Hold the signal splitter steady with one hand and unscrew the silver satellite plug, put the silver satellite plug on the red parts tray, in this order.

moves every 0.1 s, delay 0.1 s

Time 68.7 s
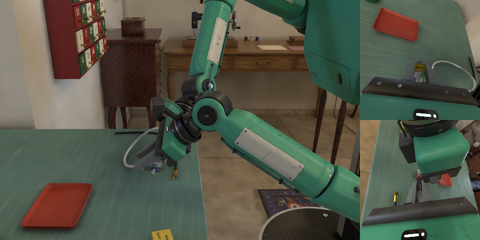C522 R487594425449552431437423488011e543496522 L476593418426565519506478597024e599595381

R499497503501494531500e482539510
R500498502501497519500e485533510
R500498502500499508500
hold
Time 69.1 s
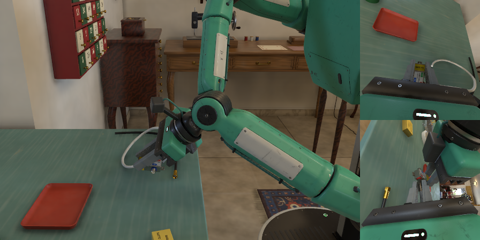C522 R487593425439533428472406481011e539503525 L475593419426565519506478597024e599596381

hold
R501500502500500500500
hold
hold
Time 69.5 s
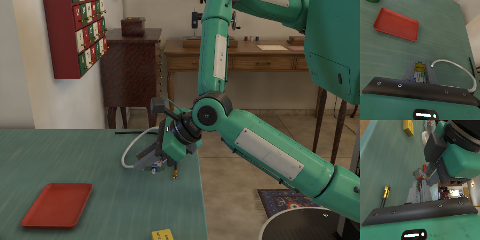C522 R487593425440533427472406481011e539504525 L475593419426565519505478597024e599596381

R501499502
hold
R501499502500500500510
R501499502500500500508
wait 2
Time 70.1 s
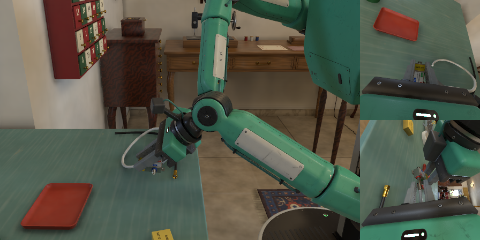C522 R486593426439533427472406481019e539503525 L476593418426565519506478597024e600595381

R502500501498502496500e493517506
R502500501498504487500e488518517
R501500503498506476500e485518525
R501500504497508464500e490509518
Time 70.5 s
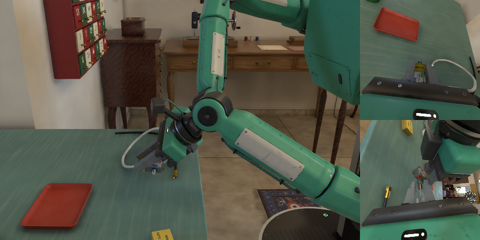C522 R486593426442542430455412485019e536504531 L476593418426565519506478597024e599595381

R503501503496509456500
R505500501496509454500
R505499499496509458500
R504498500497507467500e510503475
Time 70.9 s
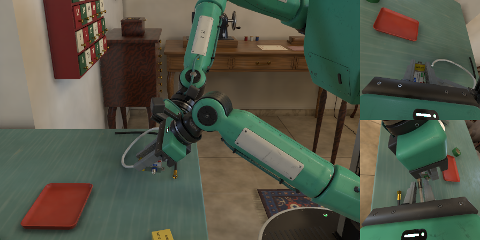C522 R487594426469567433410457498019e540495528 L476593418426565519506478597024e600595381

R503499502498506474500e500517486
R502502505499505476500e494526492
R503502503498506470500e489537497
R505500501497508462500e482553502
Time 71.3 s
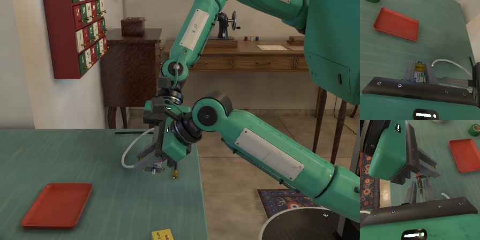C522 R488593426493573432400496507019e540498527 L476593419426565519506478597024e599595381

R506500501497509456500e480569504
R505500501497510454500e484581499
R505501500498508460500e493584492
R510502499498506469500e500576485
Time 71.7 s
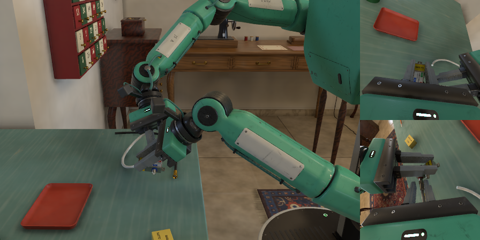C522 R488593425528564428419556518019e533519531 L476593418427565519506478597024e600595381

R512503499499503480500e506559481 Le490499507
R511503500499501491500
hold
R510500501500499499500
